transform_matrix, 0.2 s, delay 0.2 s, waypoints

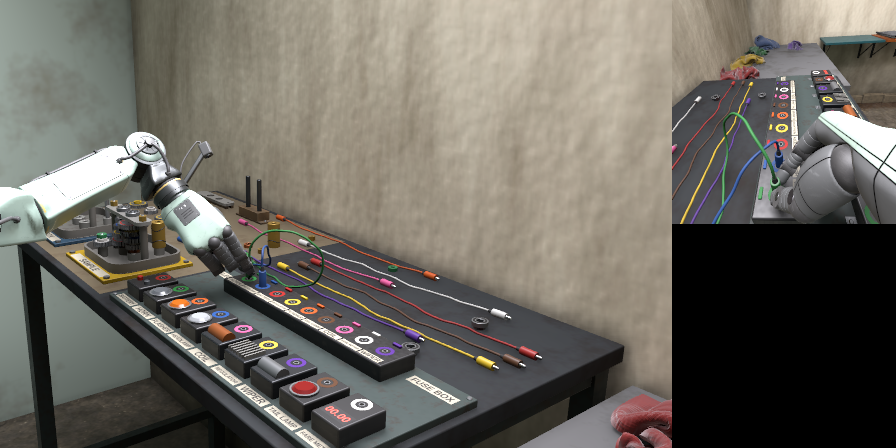R 388 -240 64, 47 -37 -80, -70 -71 -8, 0, tips 17 43 149, 22 68 149, 9 54 76, -13 52 67. Base. Camera -654 -830 476, 89 36 -27, 38 -93 2
matrix: 0.543 -0.696 0.470 0.388 -0.597 -0.714 -0.366 -0.240 0.590 -0.082 -0.803 0.064; gripper: 0.000; thumb: 0.017 0.043 0.149; index: 0.022 0.068 0.149; middle: 0.009 0.054 0.076; ring: -0.013 0.052 0.067
base: 0.000 0.000 0.000

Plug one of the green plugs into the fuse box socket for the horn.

matrix: 0.562 -0.698 0.444 0.388 -0.606 -0.712 -0.353 -0.240 0.563 -0.071 -0.823 0.062; thumb: 0.017 0.046 0.148; index: 0.022 0.064 0.148
